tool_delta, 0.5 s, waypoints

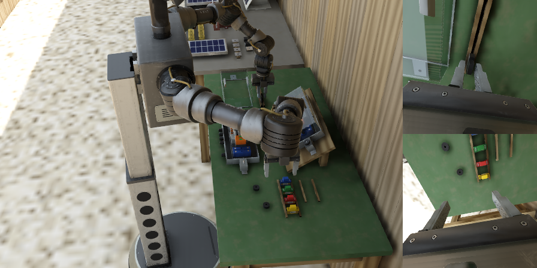R 225 1102 1072, 0 100 0, 100 0 4, 89. L 244 1279 1804, 0 100 0, 100 0 4, 21. Base. Camera 1329, -3 65 76, 100 5 0

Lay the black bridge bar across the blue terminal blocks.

R500500500 L500500496500500500479 B500500500
